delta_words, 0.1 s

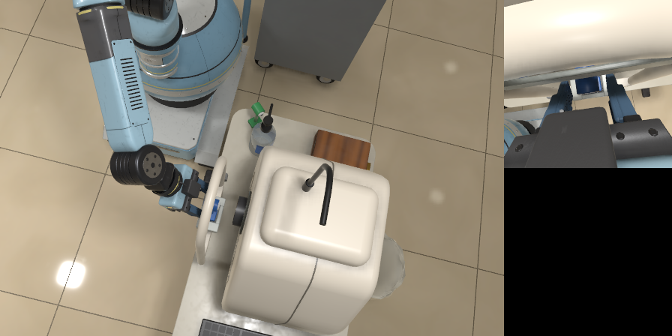R -9 1061 260, 60 79 -14, -22 0 -98, 49. Camera 1355, 9 95 31, 100 -9 0

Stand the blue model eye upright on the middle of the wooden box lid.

R right 8 down 3 near 2 tipaway 0
